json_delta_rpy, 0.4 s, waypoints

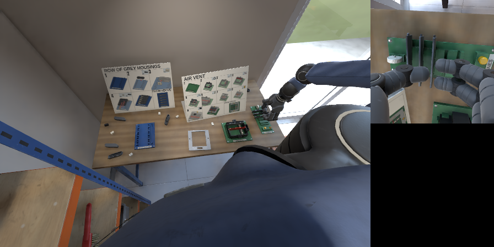R 392 -772 906, 13 -4 -99, -93 35 -14, 7, tips 0 -16 159, 15 14 160, -15 14 160. Camera 114 -44 1720, 47 -24 -85, -47 -88 -1

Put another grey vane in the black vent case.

{"arm": {"position": {"x": 1.4, "y": -1.1, "z": -23.6}, "rotation": {"roll": -0.1, "pitch": -0.2, "yaw": 0.0}, "grip": 0.04, "thumb": {"thumb_x": 0.0, "thumb_y": 0.3, "thumb_z": -0.1}, "index": {"index_x": 0.0, "index_y": 0.1, "index_z": -0.1}, "middle": {"middle_x": 0.0, "middle_y": 0.1, "middle_z": -0.1}}}
